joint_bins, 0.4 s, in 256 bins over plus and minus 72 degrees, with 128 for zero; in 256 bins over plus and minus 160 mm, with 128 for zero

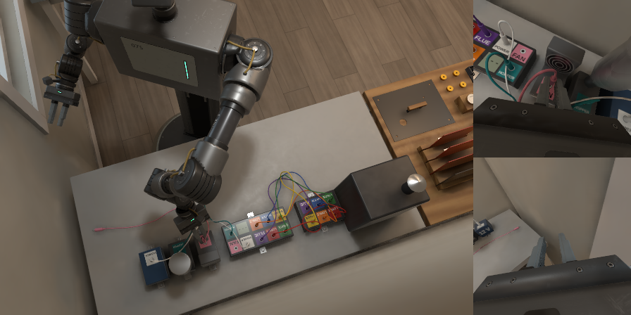R joints -52 15 27 137 -16 -15 31, 302 -400 175, 94 0 -35, 0 -100 0, 26. L joints 88 -4 -144 95 -78 -28 -111, 538 234 95, 47 52 -71, 75 -66 1, 11. Torso joints 843. Base. Camera 691 370 1489, -32 -7 -94, -28 96 2

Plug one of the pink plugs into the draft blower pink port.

128 128 128 128 128 127 128 60 123 129 128 121 129 125 124 0 127 128 128 128
